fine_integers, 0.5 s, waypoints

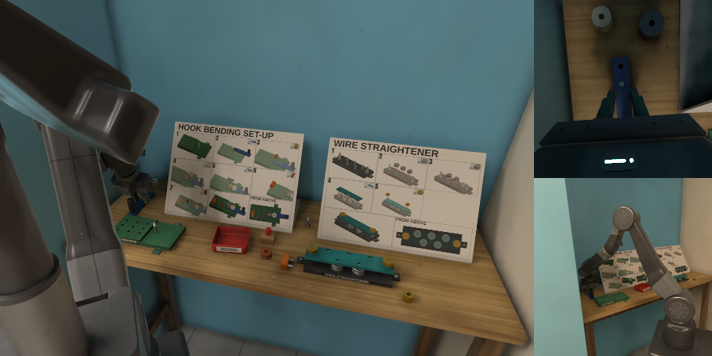R 631 -93 18, 28 -19 -94, -56 -83 0, 27. Base. Camera -418 -97 659, 80 -35 -50, -39 -92 1
63142,-9340,1783,28697,-8870,5003,2749,0,0,0

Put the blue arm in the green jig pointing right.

59425,-10402,9054,29884,-5699,4675,48,13,14,0
